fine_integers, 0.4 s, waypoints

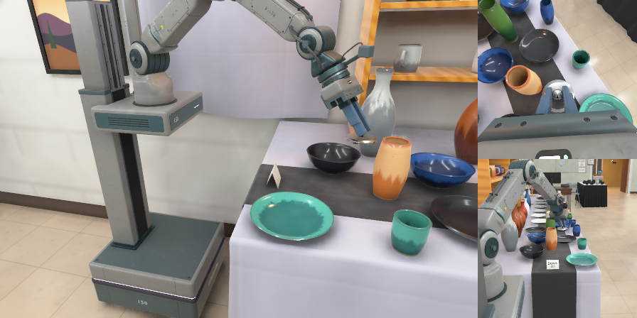R 756 -319 201, 54 -25 -81, -41 -91 1, 19. Camera 645 -1016 420, -23 88 -41, 97 24 -1
75605,-31913,20080,28016,-5889,9119,1881

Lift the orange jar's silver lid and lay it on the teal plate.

64384,-40198,10789,26936,-8281,8620,0
